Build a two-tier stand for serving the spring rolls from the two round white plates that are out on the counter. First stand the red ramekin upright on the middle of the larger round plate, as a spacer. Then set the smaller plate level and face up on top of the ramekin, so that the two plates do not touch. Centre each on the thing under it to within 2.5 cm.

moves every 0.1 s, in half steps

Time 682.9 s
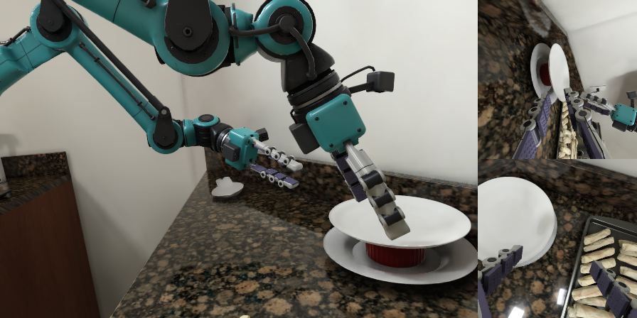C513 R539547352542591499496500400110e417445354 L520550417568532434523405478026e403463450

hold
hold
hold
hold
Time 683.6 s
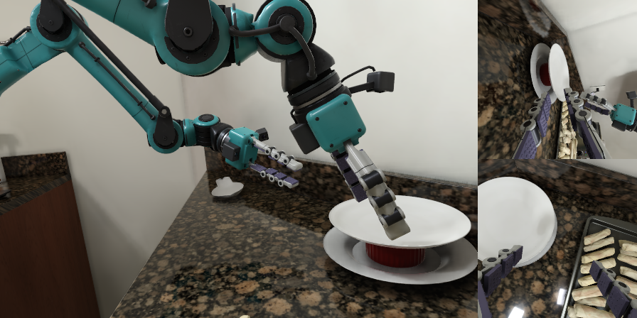C513 R539547352542591499496500400110e417445354 L520549417568532434523405478026e403463450

done
